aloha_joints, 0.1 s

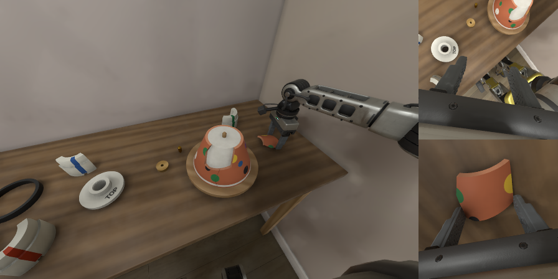R joints 73 55 -80 80 -99 85 -61, 497 -354 18, 0 0 -100, 100 -8 0, 73. L joints 104 67 -34 122 -48 109 36, 255 222 402, 31 -44 -85, -66 -74 14, 63. Torso joints 413. Base. Head -10 44. Camera 121 -14 430, 71 -13 -69, -17 -98 0
[1.815, 1.173, -0.586, 2.129, -0.843, 1.896, 0.635, 0.57, 1.277, 0.966, -1.395, 1.403, -1.721, 1.479, -1.065, 0.66, 0.413, 0.000, 0.000, 0.000, -0.175, 0.768]

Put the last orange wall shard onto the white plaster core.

[1.815, 1.173, -0.585, 2.130, -0.843, 1.896, 0.635, 0.57, 1.307, 0.975, -1.383, 1.420, -1.709, 1.520, -1.060, 0.63, 0.413, 0.000, 0.000, 0.000, -0.175, 0.767]
